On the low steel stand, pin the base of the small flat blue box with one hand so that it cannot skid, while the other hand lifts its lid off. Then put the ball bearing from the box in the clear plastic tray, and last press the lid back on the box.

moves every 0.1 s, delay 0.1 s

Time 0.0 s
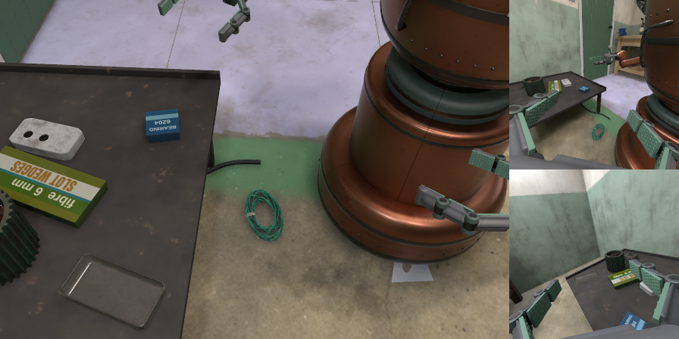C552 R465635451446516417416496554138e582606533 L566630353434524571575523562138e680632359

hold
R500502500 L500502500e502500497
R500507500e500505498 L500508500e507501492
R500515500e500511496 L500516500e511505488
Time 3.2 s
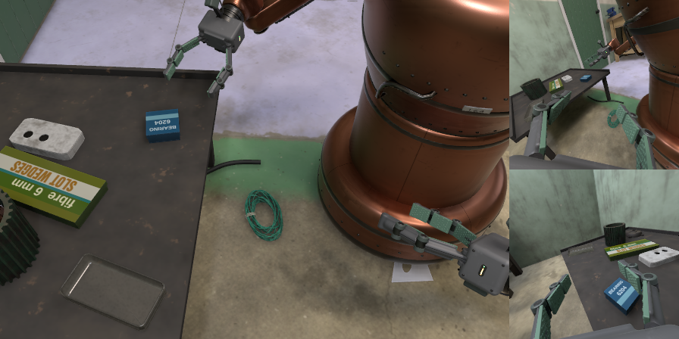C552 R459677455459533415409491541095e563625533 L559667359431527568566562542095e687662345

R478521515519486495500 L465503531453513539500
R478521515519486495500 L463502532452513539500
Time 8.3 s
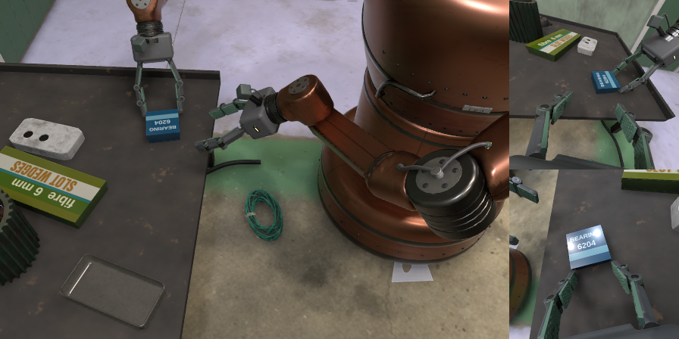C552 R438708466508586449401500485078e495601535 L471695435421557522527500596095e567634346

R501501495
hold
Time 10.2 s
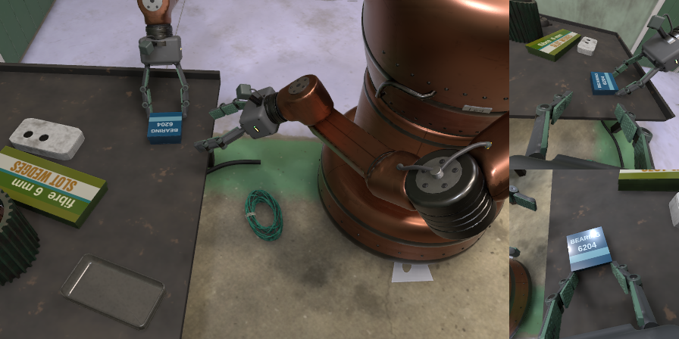C552 R443708462500586449400500499075e499597537 L471695435421557522527500596095e567634346

R520500491499515500500
R519500491499514500500
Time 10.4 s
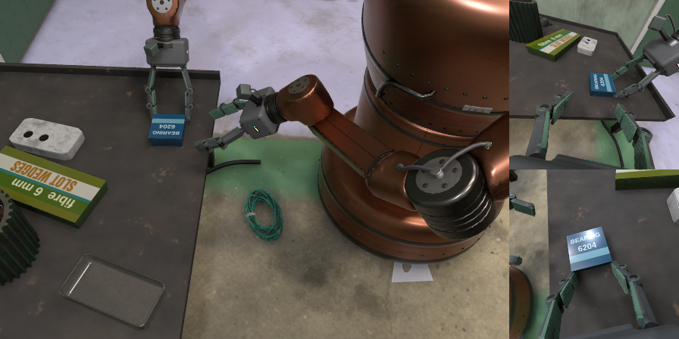C552 R445708461497586449400500505075e500596537 L471695435421557522527500596095e567634346

R518500491499513500500
R514500492500511500500
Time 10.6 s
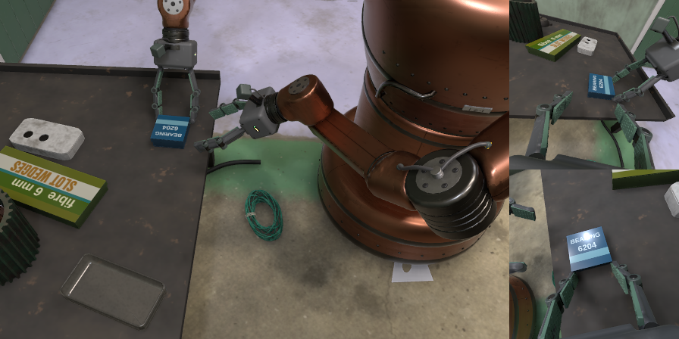C552 R449708459492586449401500516075e502593538 L471695435421557522527500596095e567634346

R511500494500508500500
hold
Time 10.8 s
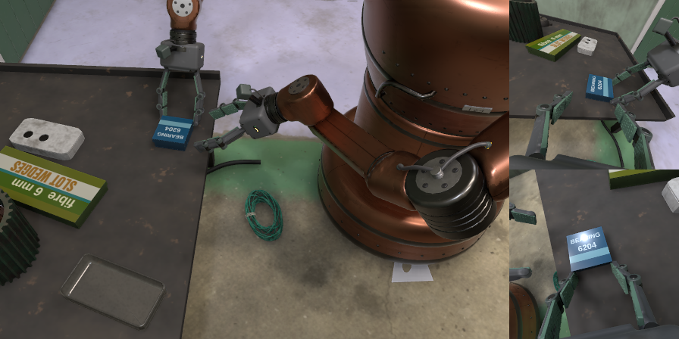C552 R451708458489586450402500522075e501591538 L471695435421557522527500596095e567634346

R503500499499502500500
hold
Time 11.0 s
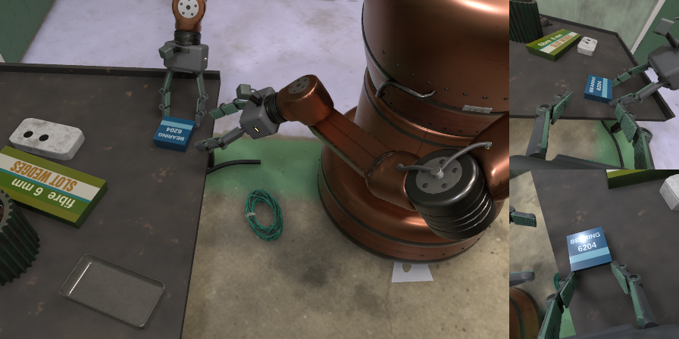C552 R452708458488586451403500524075e501590538 L471695434421557522527500596095e567634346

hold
hold
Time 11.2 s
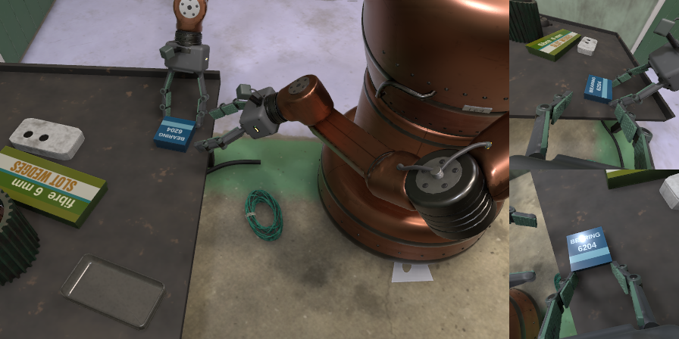C552 R452708458487586450403500525075e502591538 L471695434421557522527500596095e567634346

L493500502500500500494
L485500505
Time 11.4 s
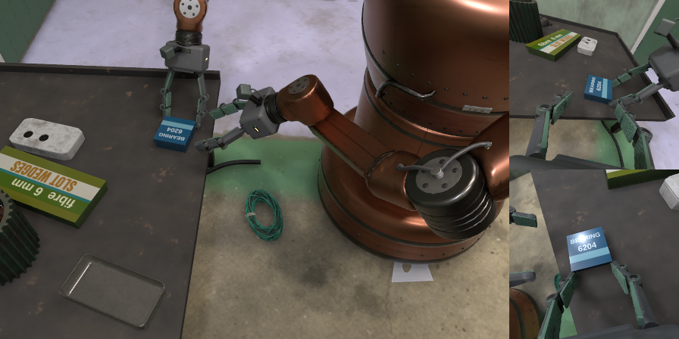C552 R452708458487586450403500525075e502591538 L471695434421557522527500596095e567634347

L471500509500499500500
L463501513
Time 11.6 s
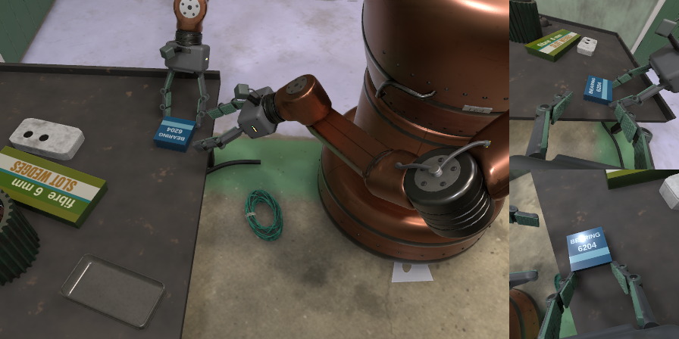C552 R452708458487586450403500525075e502591538 L468695435421557522527500596095e565634349

L459503516500498500500
L461505517
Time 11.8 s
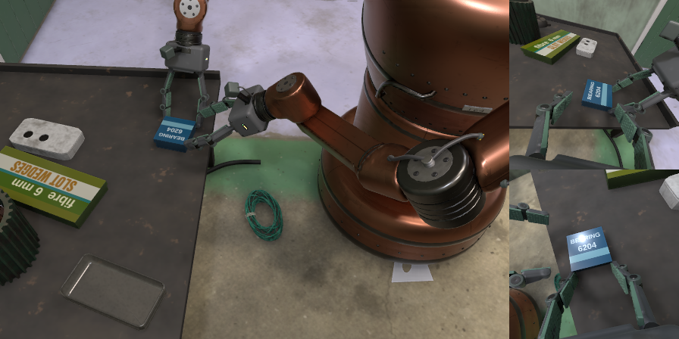C552 R452708458487586450403500525075e502591538 L464695437421557522526500596095e564633352

L467507517
L474510514
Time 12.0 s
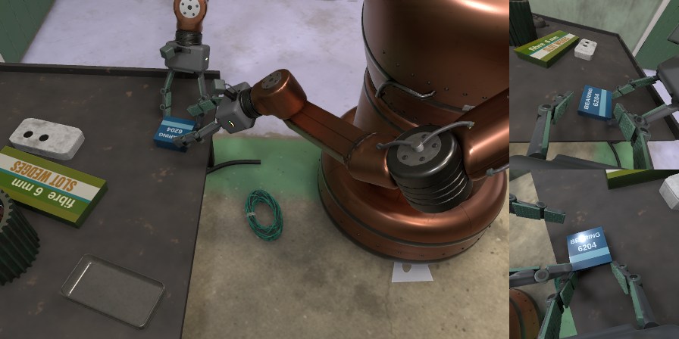C552 R452708458487586450403500525075e502591538 L457696440421557521526500597089e561633359

L483513510
L491515506
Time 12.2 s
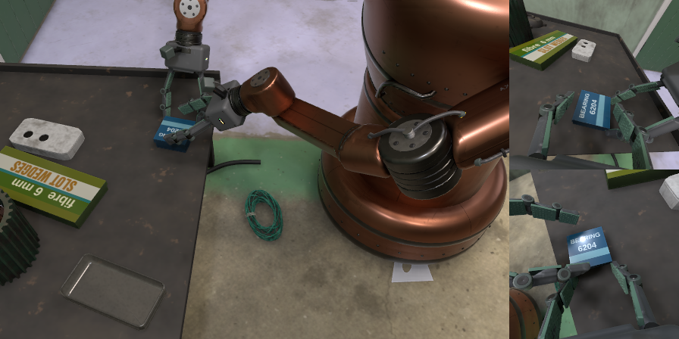C552 R452708458487586450403500525075e502591538 L451698443421557521525500597089e560634367

L497515503
L500514501
